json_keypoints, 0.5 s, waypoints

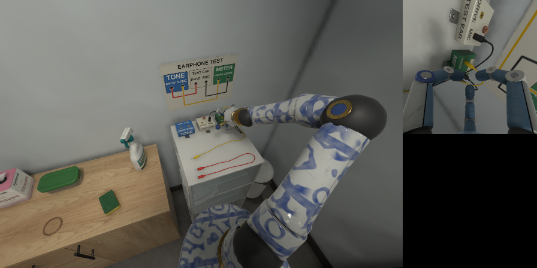R 641 -88 104, 75 9 -66, 66 -9 75, 24, tips 0 -20 133, 18 10 133, -17 10 133. Base. Head -9 48. Camera 18 138 693, 66 -10 -74, -16 -99 0
{"arm": {"points": [551.4, -98.0, 182.4, 626.9, -85.7, 87.3, 656.1, -89.5, 120.3], "thumb": [0.0, -20.0, 132.9], "index": [17.8, 9.8, 132.7], "middle": [-17.5, 10.1, 132.6]}, "base": [0.0, 0.0, 0.000], "head": [-0.156, 0.840]}

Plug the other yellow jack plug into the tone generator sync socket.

{"arm": {"points": [529.8, -64.5, 217.9, 570.6, -30.4, 108.1, 606.3, -51.0, 123.8], "thumb": [0.0, -20.4, 133.5], "index": [17.7, 9.6, 132.7], "middle": [-18.0, 10.2, 132.9]}, "base": [0.0, 0.1, 0.000], "head": [-0.159, 0.839]}
